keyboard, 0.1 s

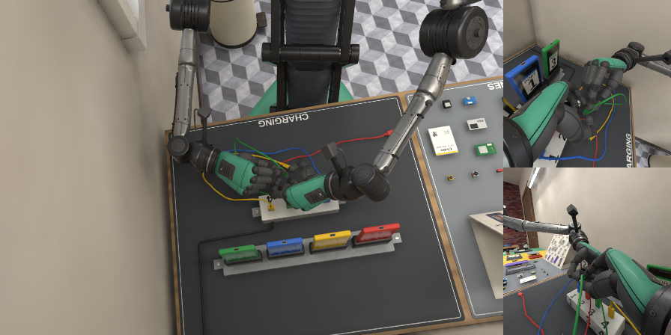R -25 870 319, 83 55 11, 45 -54 -71, 0, tips 15 37 124, 16 55 125, 6 46 63, -10 43 56, -22 42 51. L -14 890 319, -40 62 67, 75 -19 63, 12, tips 17 -28 106, 17 -66 108, 6 -43 73, -10 -41 63, -21 -40 56. Base. Camera 1021, -9 93 35, 100 10 0

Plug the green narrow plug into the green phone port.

L> d2 r2 s3 ring 0 0 2 little 0 0 1
